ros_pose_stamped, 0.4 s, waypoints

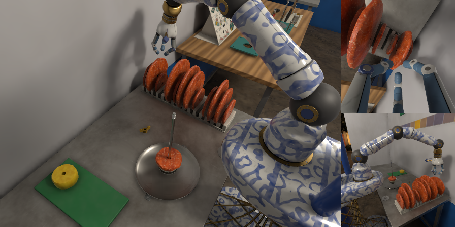R 663 -223 245, 17 0 -99, 98 -2 17, 26, tips 0 -21 146, 18 11 147, -18 10 146. Base. Camera 173 558 767, 33 -62 -71, -85 -53 7
pose: {position: {x: 0.6630, y: -0.2226, z: 0.2446}, orientation: {x: 0.711, y: 0.698, z: 0.062, w: 0.060}}
gripper: {position: 0.0259}
thumb: {thumb_x: 0.0000, thumb_y: -0.0210, thumb_z: 0.1465}
index: {index_x: 0.0180, index_y: 0.0105, index_z: 0.1467}
middle: {middle_x: -0.0182, middle_y: 0.0104, middle_z: 0.1465}
base: {forward: 0.0000, left: 0.0000, turn_left: 0.000}

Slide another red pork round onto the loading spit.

pose: {position: {x: 0.6638, y: -0.2256, z: 0.0984}, orientation: {x: 0.711, y: 0.698, z: 0.062, w: 0.060}}
gripper: {position: 0.0255}
thumb: {thumb_x: 0.0000, thumb_y: -0.0206, thumb_z: 0.1471}
index: {index_x: 0.0178, index_y: 0.0107, index_z: 0.1471}
middle: {middle_x: -0.0179, middle_y: 0.0109, middle_z: 0.1467}
